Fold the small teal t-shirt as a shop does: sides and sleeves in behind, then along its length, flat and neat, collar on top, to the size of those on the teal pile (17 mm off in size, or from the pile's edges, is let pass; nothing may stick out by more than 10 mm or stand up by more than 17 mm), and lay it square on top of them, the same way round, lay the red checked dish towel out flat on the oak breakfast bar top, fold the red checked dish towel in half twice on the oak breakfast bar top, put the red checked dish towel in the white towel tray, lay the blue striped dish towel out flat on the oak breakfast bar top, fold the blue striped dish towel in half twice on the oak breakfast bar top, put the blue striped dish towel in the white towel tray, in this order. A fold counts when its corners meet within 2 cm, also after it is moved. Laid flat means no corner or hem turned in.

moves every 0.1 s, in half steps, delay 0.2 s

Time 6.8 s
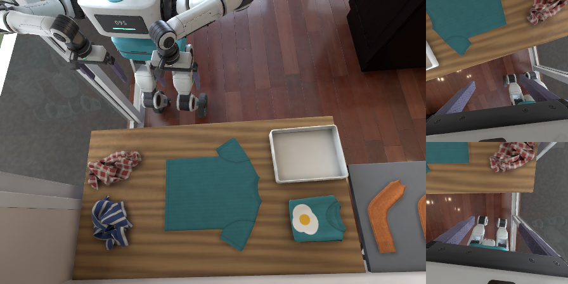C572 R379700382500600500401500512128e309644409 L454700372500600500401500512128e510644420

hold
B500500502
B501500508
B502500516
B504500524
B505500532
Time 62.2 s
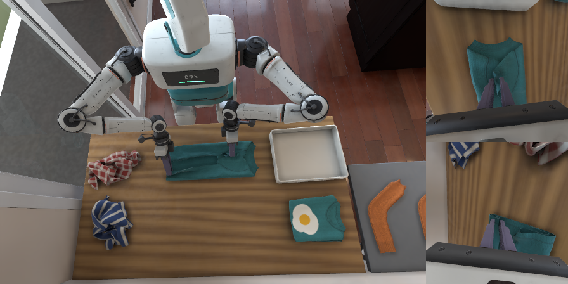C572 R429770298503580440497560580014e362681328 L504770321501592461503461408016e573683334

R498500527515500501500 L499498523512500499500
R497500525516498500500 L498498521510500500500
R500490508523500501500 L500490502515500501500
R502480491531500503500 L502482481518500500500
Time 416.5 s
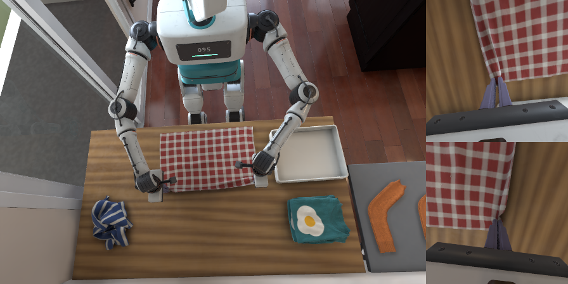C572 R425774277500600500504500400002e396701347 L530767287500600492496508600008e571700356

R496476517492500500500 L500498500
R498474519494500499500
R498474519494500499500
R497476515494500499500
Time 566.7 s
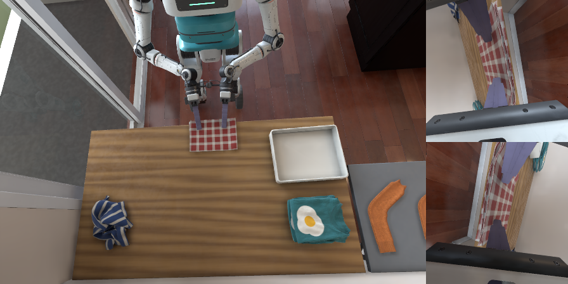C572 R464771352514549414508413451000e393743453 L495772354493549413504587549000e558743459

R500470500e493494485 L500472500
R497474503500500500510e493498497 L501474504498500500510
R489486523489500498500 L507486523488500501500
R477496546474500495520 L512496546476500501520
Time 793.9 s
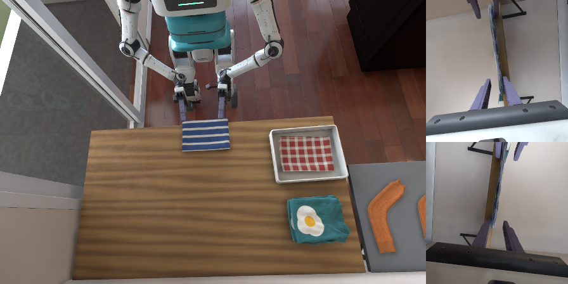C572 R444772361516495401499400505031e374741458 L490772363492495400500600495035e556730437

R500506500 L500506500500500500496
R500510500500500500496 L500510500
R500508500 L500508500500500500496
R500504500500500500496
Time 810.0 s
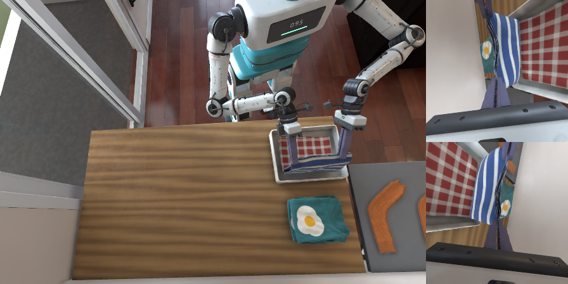C572 R565730298521561424506421439004e489730363 L611730303497561421493579561004e669691406

R500512498502500502500 L500514498502502502500
R500524498504502501500 L499524496504502501500e500498498
R500522508504502501500 L501522504504502499500
R498516519504502501500 L501514514504502499500
R499512523504502501500 L499514523506502501500
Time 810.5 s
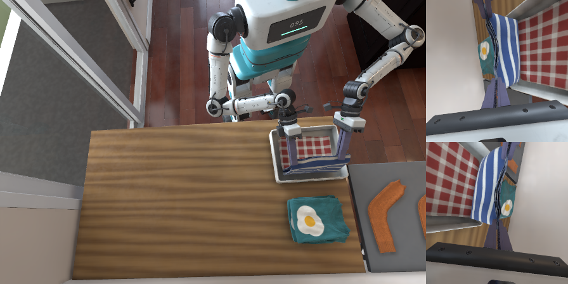C572 R565734299520563425506423437004e489730364 L611734303496563422494577563004e669691406

R499512525506500499500 L499514523506500501500
R499520531506500501500 L498520529506500501500
R496528538506502501500 L498526535506502501500
R499530541506504501500 L500530537506502501500
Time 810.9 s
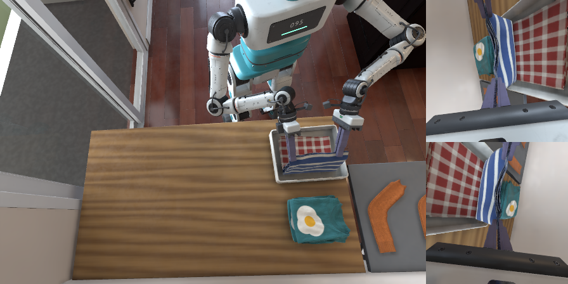C572 R565737303519565427506425434004e489732365 L611737308495566425494575566004e670691408

R499530539508504500500 L500532537508502500500
R499534539509502502500 L498534535508502500500
R499538539506502501500 L497536533506504501500
R498540537506502501500 L498540535506504501500
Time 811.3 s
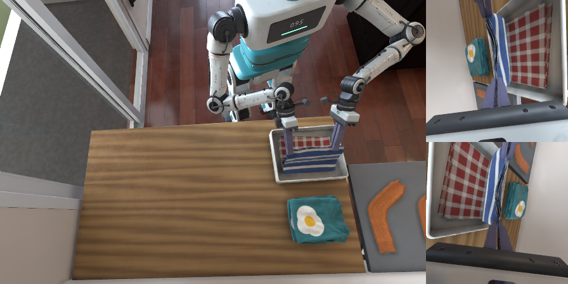C572 R565743312517569430505428430004e489735370 L611744316494569428495572570004e672693412

R498540535508502500500 L499540533506502501500
R497540533506502501500 L498538529506502501500
R498538529 L500538527
R498538527502502500500 L499538525
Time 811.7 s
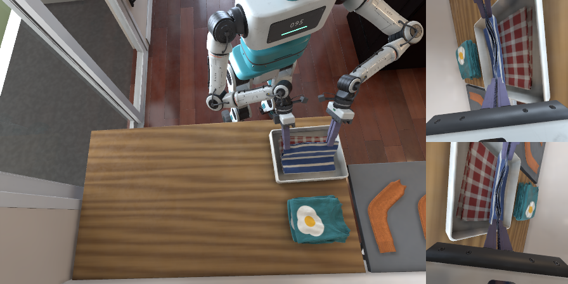C572 R564752321516573433504432427004e488738375 L610752323492573432496568573004e674696416

R499536525504502499500 L499534523502502502500
R499522515 L499522515
L499508504502500500500
hold
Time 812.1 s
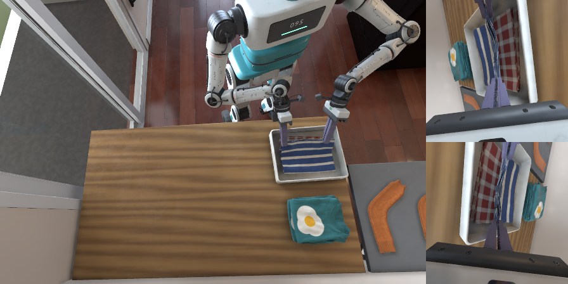C572 R564760326515574434503433426004e486740381 L610760329490574433497567574004e675699420

hold
hold
hold
R499508506 L501508506
R501516512 L500516510
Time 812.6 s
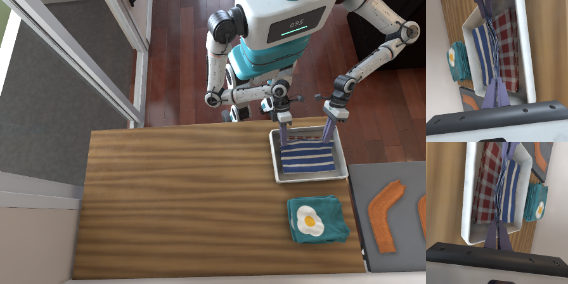C572 R564760326515574434503433426004e486740381 L610760329491574433497567575004e674700420

R499520515 L499520515502500500500
R499520515502500502500 L499520515
R499520515 L499520515
R499518515502500500500 L499518513502502502500
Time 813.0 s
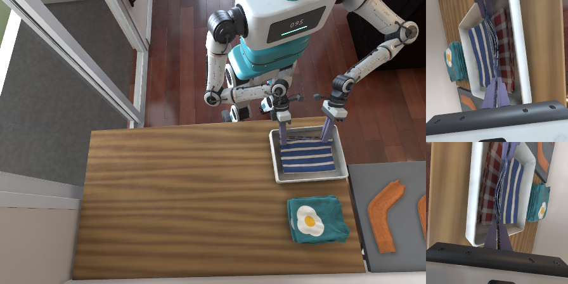C572 R564764329515574435503434425004e484741383 L610764331491575434497566575004e674701422

R500512508 L500512508
hold
hold
hold
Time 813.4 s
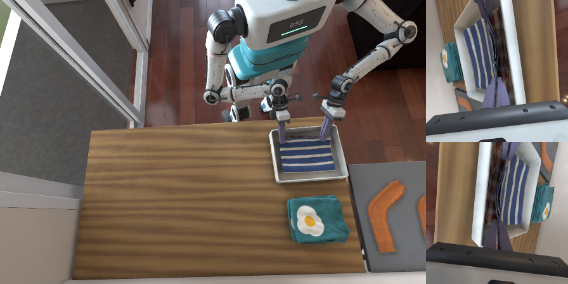C572 R564767331515575435503434425004e484742385 L610767333490575435497565576004e675702423

R500498498500500500510 L499496496500500500510
R499496494500500500516 L501494494500500500515
R500494492 L500494492
R501494494 L501494494
hold
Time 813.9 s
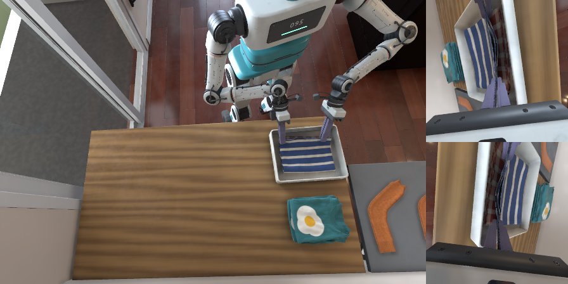C572 R564766330515575435503434425006e484741384 L610766332490575435497565576004e674702423

R500498500
R499494506504500501500 L499496506502500500500
R499492513506500501500 L501492514506500499500
R498490517506500501500 L502490516506500501500
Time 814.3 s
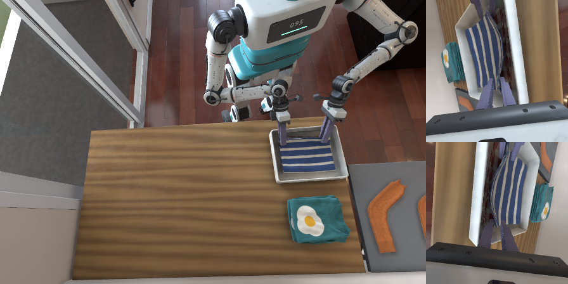C572 R564766330515575436503435424020e484741384 L610766332490575435497565576019e674701422

R498488519506500501500 L500490516506500501500e508482498
R498486517 L500486518
R496484517 L502482518502500500500
R496482517 L504480518
